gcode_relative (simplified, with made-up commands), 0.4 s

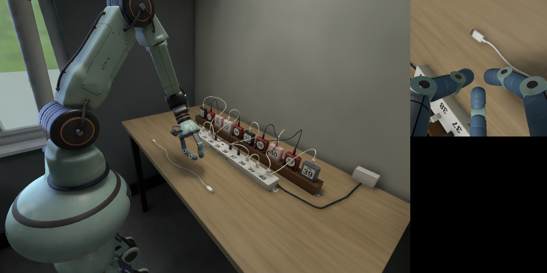R 381 -72 105, 5 -64 -77, 7 77 -64, 15, tips 0 -15 147, 13 8 146, -14 7 146. Base. Camera -3 -620 556, 53 70 -48, 81 -59 3

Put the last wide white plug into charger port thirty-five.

G91 G1 X-5.6 Y-38.5 Z-39.7 A-4.3 B4.1 C4.1 S14.6
